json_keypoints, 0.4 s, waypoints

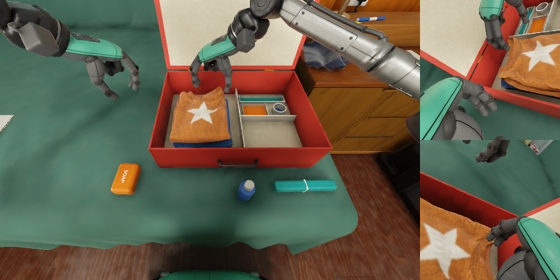R 684 -5 139, 0 0 -100, 33 94 0, 74, tips 15 2 124, 24 91 125, 6 92 126, -10 40 66, -21 39 59. L 621 211 176, 1 0 -100, -76 65 0, 37, tips 15 -21 124, 24 -72 125, 6 -73 125, -10 -40 66, -21 -39 60. Base. Head 0 27. Camera 294 0 438, 56 0 -83, 0 -100 0
{"right": {"points": [684.4, -5.7, 259.1, 668.7, -49.9, 139.0, 700.0, 39.0, 139.2], "thumb": [14.7, 2.2, 124.3], "index": [23.6, 91.4, 125.4], "middle": [6.4, 91.5, 125.6], "ring": [-10.0, 40.4, 65.7], "little": [-21.4, 39.2, 59.4]}, "left": {"points": [620.0, 210.8, 295.7, 599.4, 229.4, 175.5, 642.4, 192.6, 175.8], "thumb": [15.5, -20.8, 124.1], "index": [23.6, -72.1, 125.5], "middle": [6.3, -72.6, 125.3], "ring": [-10.1, -40.0, 66.1], "little": [-21.1, -39.1, 59.5]}, "base": [0.0, 0.0, 0.000], "head": [-0.001, 0.479]}

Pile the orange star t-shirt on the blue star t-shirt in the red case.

{"right": {"points": [705.1, 16.9, 236.2, 700.3, -29.5, 116.0, 710.1, 64.1, 116.3], "thumb": [14.7, 2.3, 124.3], "index": [23.5, 91.6, 125.4], "middle": [6.3, 91.7, 125.6], "ring": [-10.0, 40.8, 66.2], "little": [-20.8, 39.4, 59.4]}, "left": {"points": [620.0, 210.9, 295.7, 599.3, 229.3, 175.6, 642.2, 192.7, 175.8], "thumb": [15.5, -20.4, 124.1], "index": [23.4, -72.8, 125.6], "middle": [6.3, -72.7, 125.3], "ring": [-10.2, -40.0, 65.5], "little": [-21.6, -38.9, 59.6]}}
